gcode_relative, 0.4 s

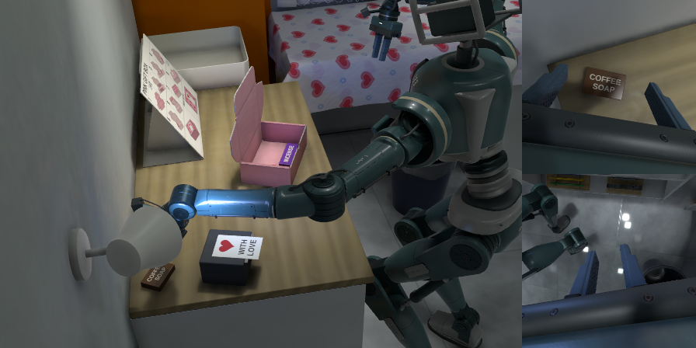R 424 -291 181, 2 33 -94, 91 -40 -12, 30. L 435 743 109, 53 16 -83, 31 -95 1, 103. Base. Camera -471 1342 1102, 53 -59 -60, -77 -63 -7

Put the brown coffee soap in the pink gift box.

T2 G91 G1 X1.3 Y-1.1 Z-54.4
